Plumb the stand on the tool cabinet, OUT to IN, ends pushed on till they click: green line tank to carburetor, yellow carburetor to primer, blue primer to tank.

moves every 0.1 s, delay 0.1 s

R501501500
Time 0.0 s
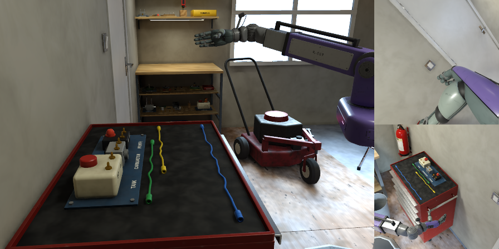C518 R520518618429512431431505572093t515490622i521603619m504605623r487605619l472601598e591520613

Rm500499500
Ri498500500m500485501r500493502l500498501
Ri496500500m500461494r500464501l501481507
Ri495500500m501443477r501442485l504457503
Rm502450466r503440464l509440482
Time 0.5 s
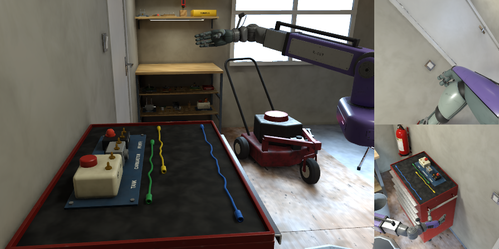C518 R520518618429512431431505572090t515490622i519603619m504587623r487593622l472596601e591520614

Rm502472471r504464462l509453467
Rm501490485r503485473
Rm501497494r501497492l502495488
Rr500499497l502499498
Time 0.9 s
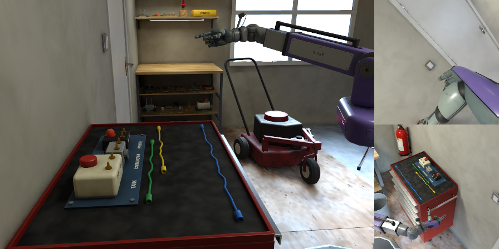C518 R520518618429512431431505572065t515490622i516603619m506537589r491533584l480534577e591520614

R500502499r500499498l501499497
R500507499r500499496l501499497e500504500
R501514500r500500498e500512500
R501521500r500500499l501500499e500518500
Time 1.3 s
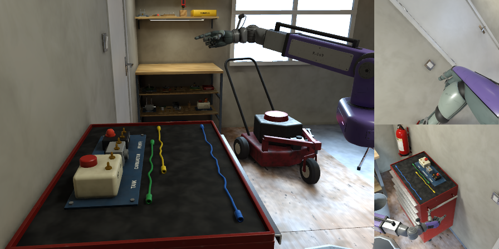C518 R520520618429512431431505572065t515490622i516603619m507536587r491531579l481532572e591521613

R501525500r500500499e500522500
R501526500e499523500
R501523500e500520500
R500520500e500518500
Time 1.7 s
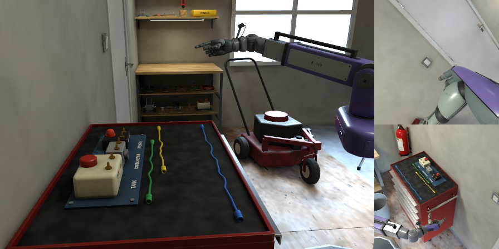C518 R520530618429512431431505572065t515490622i516603619m507536587r491531579l482532571e591530613

R500521500e500518500
R501523500e500520500
R501523499e500520499
R501521499e500519500
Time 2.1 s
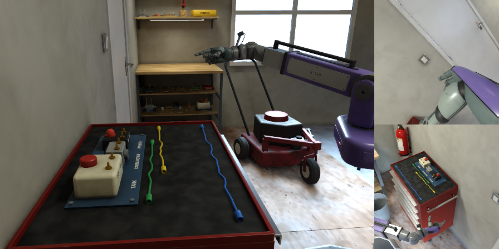C518 R520539618429512431431505572065t515490622i516603619m507536587r491531579l482532571e591539614

R501521500e500519500
R501523500e500520500
R500522500e500519500
R500520500e500518500
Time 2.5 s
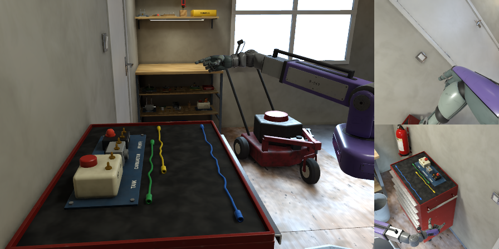C518 R520548618429512431431505572065t515490622i516603619m507536587r491531579l482532571e591549613

R501515500e500513500
R501509500
hold
hold
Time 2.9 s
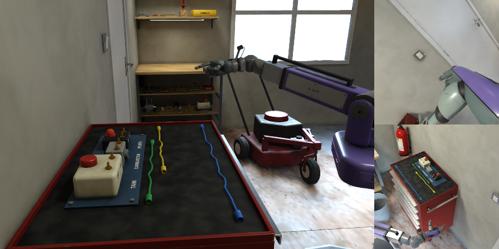C518 R520553618429512431431505572065t515490622i516603619m507536587r491531579l482532571e591555614

hold
hold
R499502493501499499500t500502500i500499500
R498502484501498497500t500505500i499496501
R496502472502497494500t500508500i499493502
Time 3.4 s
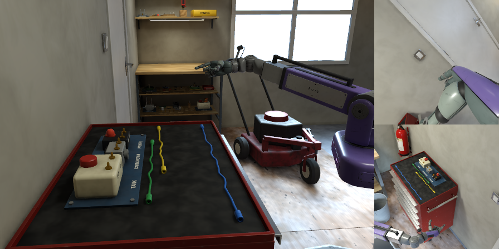C518 R520554617429513430430505572064t515490622i516603619m507536587r491531579l482532571e591555613

R494503461503496491500t500510500i500491503
R491503451505494489500t500510499i500490501
R490504444506493488500t500511493i500492498
R489504441506493487500t500511487i500492492
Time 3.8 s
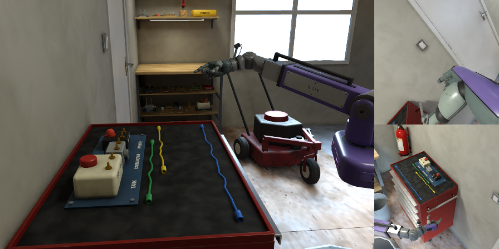C518 R517555602436524427427511568048t515502622i515593621m507536587r491531579l482532571e588550602

R489504440506494488500t500509487i500492487
R489504440507494488500t501509491i501491487
R490504440507494488500t501509494i501490491
R490504440507495489500t502510496i502490496
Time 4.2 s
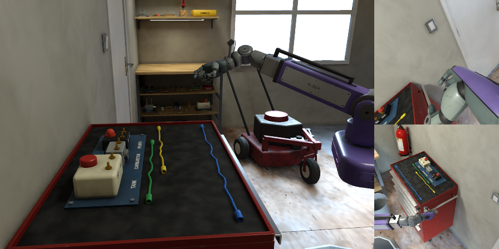C518 R513557576448541425424518562028t516515608i515581609m507536587r491531579l482532571e581543583

R489504441507495490500t501510498i501490499
R489504441508495490500t501504499i501495500
R489504440508495490500t500502500i500495500
R490504440508496491500i500497500
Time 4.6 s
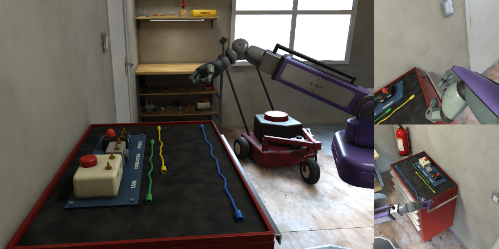C518 R508559551461556427423524559011t517526604i517570605m507536587r491531579l482532571e573537563

R490504440509497491500t500502500
R490504440509497492500t500500499i500498499r500500499
R489505440509497493500t500505498i501493497m500499497r500499497l501500498
R489505440509498494500t500501500i500500499m499500500r500500499l501500500
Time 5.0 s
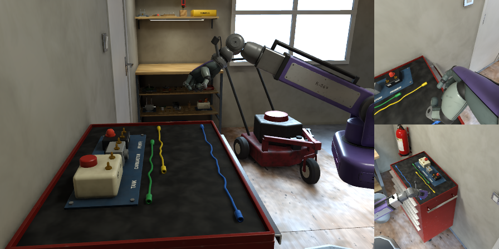C518 R504561525473570434424526559009t517527604i518567605m507536587r491531579l482532571e564532540

R490504440510499494500i499502501
R490504440510499495500i499503502l500500501
R490504440510499495500
R491505440510500496500
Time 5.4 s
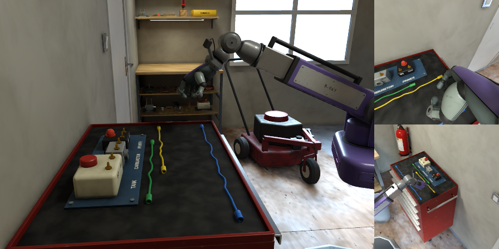C518 R499563500481581445425524561007t517529604i518566605m506536587r491531578l482532570e556529515

R491505439511501498500
R491505440511502499500
R491504441511502500500
R492504446510502501500
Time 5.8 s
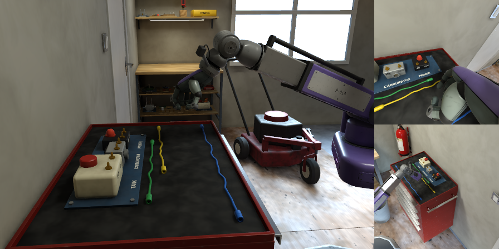C518 R495566474484590459427517566007t517529604i518566606m506536587r491531578l482532570e549528486

R494504454509502501500
R496503467506501501500
R497502480504501501500
R499501491
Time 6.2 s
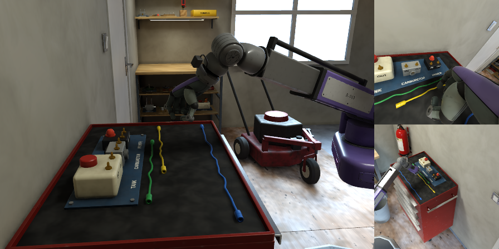C518 R492567455482594472428507569007t517529604i518566606m506536587r491531578l482532570e545529464

hold
hold
hold
hold
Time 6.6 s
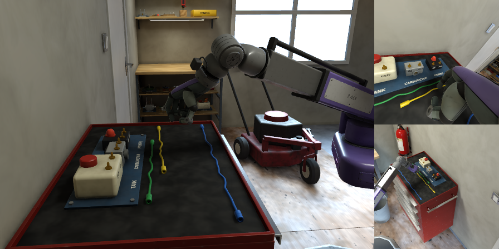C518 R492567453481594473429505570007t517529604i518566606m506536587r491531578l482532570e545529460

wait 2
R501501501
R502501502
hold
R501500501
hold
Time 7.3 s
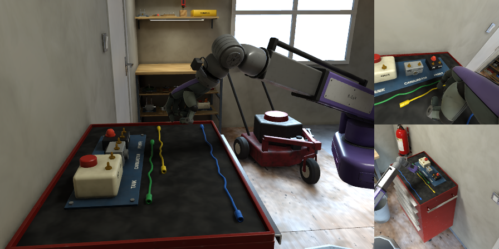C518 R492567453481594473429505570007t517529604i518566606m506536587r491531578l482532570e545529461

R500501499500499500500
R499503494500496500500
R497505487500493500500
R493508475500487500500
R489512463500481500500
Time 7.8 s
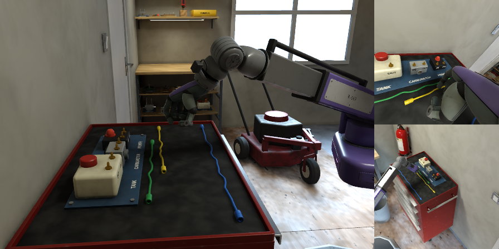C518 R491569449483595472424505564007t517529604i518566606m506536587r491531578l482532570e544530460

R486515453499476500500
R484518447499472500500
R483518444499471500500
R484519445499472500500
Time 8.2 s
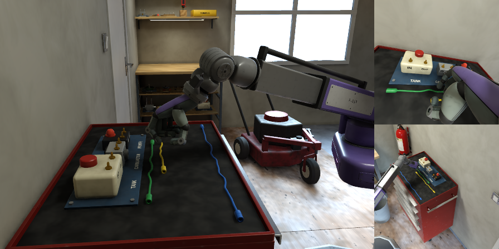C518 R485576428495595468406506533007t517529604i518566606m506536587r491531578l482532570e537534452

R487517453499476500500
R490515463499481500500
R494511476499488501500
R497508487499493501500
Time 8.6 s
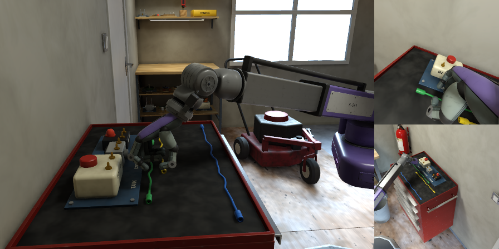C518 R480582409505595468400507503007t517529604i518566606m506536587r491531578l482532570e527540442

R499504495
R500501499
hold
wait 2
R500504498499500500500
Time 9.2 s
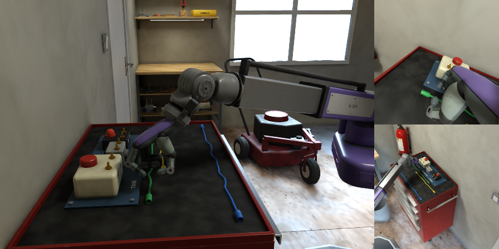C518 R479584407506594468400506498007t517529604i518566606m506536587r491531578l482532570e525542440

R499509495498499500500
R498515492497498500500
R497518490496498500500
R499518491
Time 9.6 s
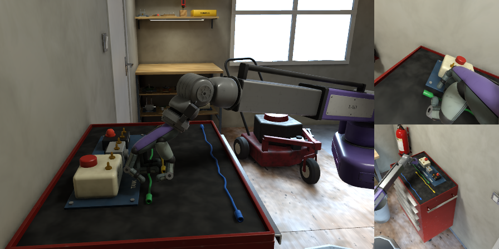C518 R478587405507594466400506497007t517529604i518566606m506536587r491531578l482532570e524545439

R500514494
R501509496499500500500
R501506498t500502500i500498499
R502504499t500505500i501495499
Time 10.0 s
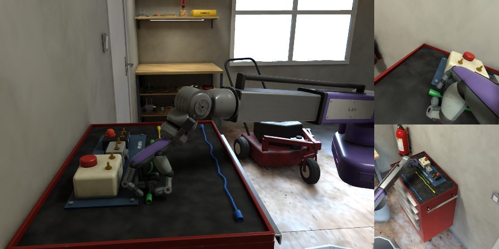C518 R478593401507593463400506496007t517529604i518566606m506536587r491531578l482532570e523551438

R501503500i501495499
R501502501i501495499
R501502501t500502500i500495499
Rt500502500i500495499
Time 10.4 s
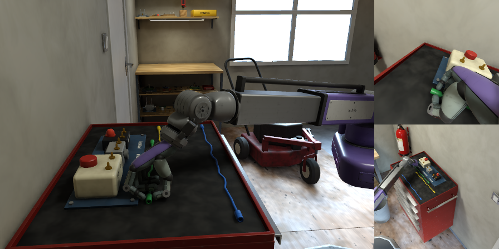C518 R478595401507593463400506496000t517533604i519561604m506536587r491531578l482532570e523552438

Rt500503500i500495499
Rt500501499i500498499
Rt501506496i501494496m501499497r500499497l501500498
Rt501510493i502490493m501498496r500499496l502499496
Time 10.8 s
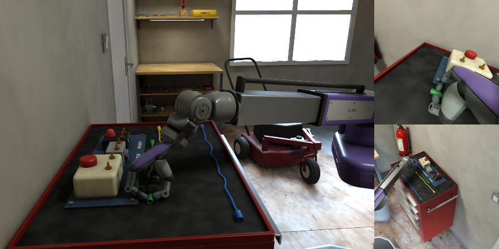C518 R478595401507593463400506496000t517534605i519558604m506536587r491531578l482532570e523552438

Rt501511493i502489493m501498496r500499496
Rt501512493i502488493m500498496r500499496l502500496
R501496501t501513493i502488493m500498496r500499496l502500496
R501491501500500501500t501513491m500499496r500499496l501499496
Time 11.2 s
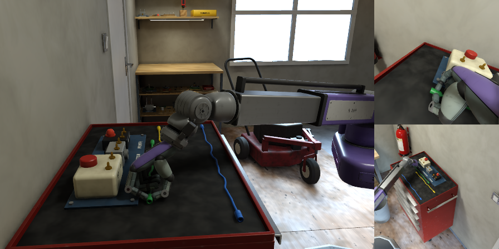C518 R478595401507593463400506496000t518536604i522556603m507534582r492530574l483531566e524552438

R503481500499500504500t501511492i500491495m500499496r500499496l501499496
R505472499499500508500m500499496r500499496l501499496
R507466497499499514500m500499496r500499496
R508463495501497520500t501508494i496494496m500499496r500499496l500500498
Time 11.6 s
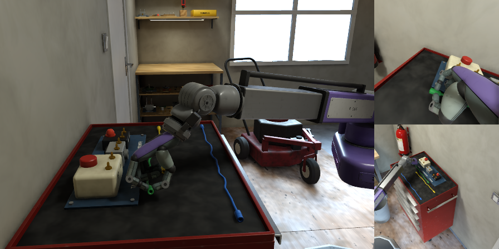C518 R479588401502593462400501496000t517536605i524555603m507532577r492529570l484530560e527547438

R510467494504495524500t503509493i496494496m500500497r500500496l500501499
R511472493507493527500t503510493i498492495m500500497l500501499
R510479492511492527500t502511492i501490494m500501498r500500497l500501499
R509484492514493526500i500488492m500501498r500500497
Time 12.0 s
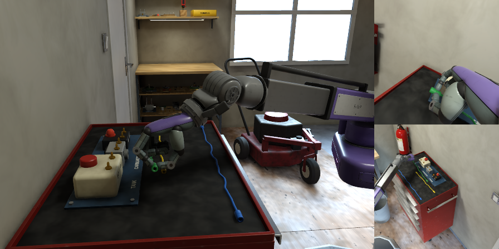C518 R481573398475591466406469488000t518537605i522556604m507531572r492528566l483530557e540544436

R508488492517493525500t502512491m500501498
R508491492519493524500r500501498
R508493492521493521500i502489493
R507494493522494519500
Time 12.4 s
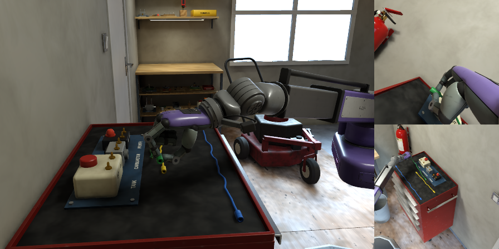C518 R483567395445582483424443468000t519537604i519556603m507533570r492528564l483531556e550547432

R505496496524494517500t500511492i502490494
R503497498526493515500t500512492
R500499502527493513500
R497500506527493512500t500510492
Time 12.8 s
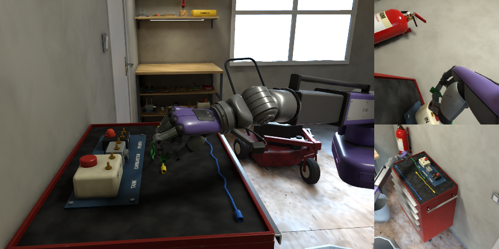C518 R485565394427568504444443440000t519537604i520556603m507533570r492529564l483531556e554550428

R492501512527493511500t500509493i500492495
R487501517527493511500t500505496i500495498
R482502522525492510500
R478502526523491509500t500507495i501493497
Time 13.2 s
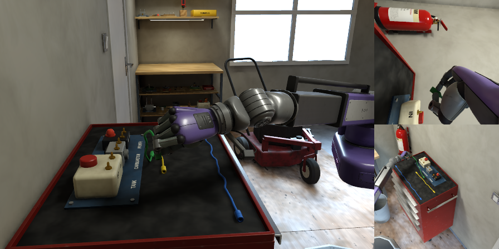C518 R481564398416550519459464416000t519537604i519557604m507533570r492529564l483531556e552551430

R475502528519491508500t500508494i501491495
R474502528515492507500t500509493i502490493
R473502529512492506500t500508494i502491494
R472502528508492504500t500507495i501493496
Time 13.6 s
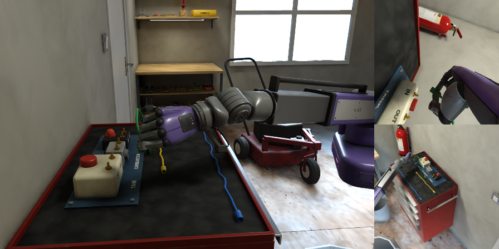C518 R470564409408533520474485405000t519537604i519557604m507533570r492529564l483531556e543553441

R473503526505493502500t500505496i501495497
R474505523503494501500
R479506518501494501500i501494497
R483507514500495501500
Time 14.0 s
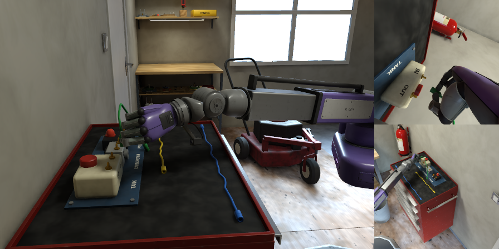C518 R459565419405528514484493402000t519537604i519557604m507533570r492529564l483531556e532554453

R489506508500497500500
R494505504
R498503502
hold
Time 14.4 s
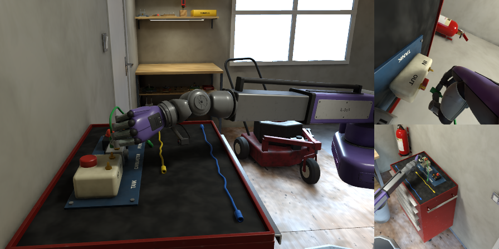C518 R453568423404528509489493401000t519537604i519557604m507533570r492529564l483531556e526556458

hold
hold
hold
R501503501502499504500t500506496i502493496
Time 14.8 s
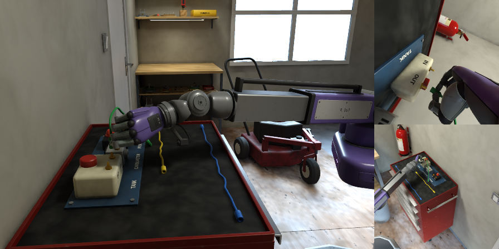C518 R453568423404528509489493401000t519537604i519557604m507533570r492529564l483531556e525556458

R500505501504499508500t500507495i502491495
R500506501505500509500t500508495
R500505501504500509500
R501505501
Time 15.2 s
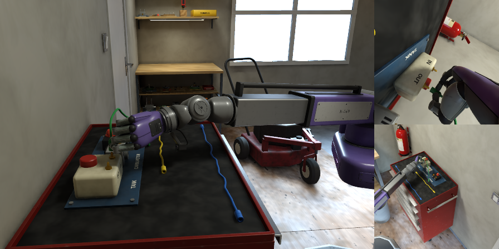C518 R452570423402519509490497401000t519537604i520557604m507533570r492529564l483531556e526560458

R501505501501500502500
R501503500
R501503501
hold
